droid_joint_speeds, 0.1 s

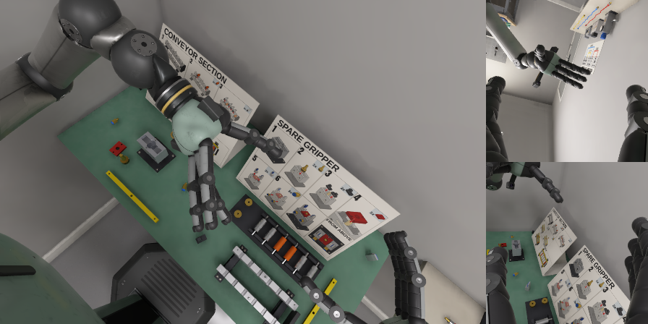R joints -15 45 46 130 -66 37 136, 416 -261 496, 43 90 -7, 87 -39 29, 126, tips 0 -75 145, 23 74 147, 0 74 147, -23 74 147. L joints 51 33 -29 129 -69 8 5, 411 -61 513, -2 -94 -34, 97 7 -22, 126, tips 0 76 145, 23 -103 129, 0 -74 147, -23 -103 129. Torso joints 923. Base. Camera 283 -101 888, 35 16 -92, 64 -76 11

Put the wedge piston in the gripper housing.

[0.02, 0.01, 0.01, 0.01, 0.00, 0.00, 0.04, 0.00, 0.000, 0.000, 0.000, 0.000, 0.000, 0.000, 0.000, 0.000, 0.000, 0.000, 0.000, 0.000, -0.70, -0.04, 0.53, -0.02, 0.04, -0.13, 0.90, 0.00, 0.000, 0.000, 0.000, 0.000, 0.000, 0.000, 0.000, 0.000, 0.000, 0.000, 0.000, 0.000, -0.011, 0.000, 0.000, 0.00]
